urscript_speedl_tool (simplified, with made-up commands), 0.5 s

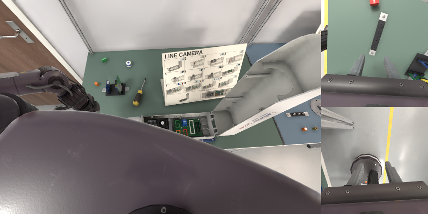R 526 549 -189, 0 100 0, 18 0 -98, 50. L -306 629 233, 1 100 0, -27 0 96, 45. Base. Head 20 66. Camera 1603, 0 91 41, 100 0 0

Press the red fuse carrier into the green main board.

right: speedl(in_tool([-0.001, 0.001, 0.000, 0.00, 0.00, 0.00]), a=5)
right: rq_move(138)
left: speedl(in_tool([0.240, -0.023, 0.057, 0.00, 0.01, -0.40]), a=5)
left: rq_move(151)
set_base([0.000, 0.000, 0.000])
set_head([0.00, 0.00])
